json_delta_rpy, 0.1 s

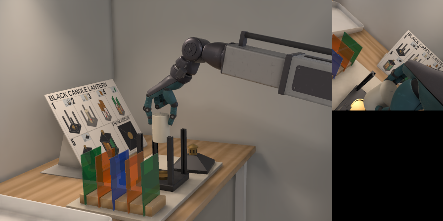R 767 34 984, 0 0 -100, 98 22 0, 42, tips 15 16 122, 24 74 123, 6 74 123, -8 29 64, -17 31 56. Camera 39 1018 1256, 57 -80 -20, -81 -58 -2

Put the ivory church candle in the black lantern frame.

{"arm": {"position": {"x": 0.0, "y": 0.6, "z": -6.2}, "grip": 0.30}}
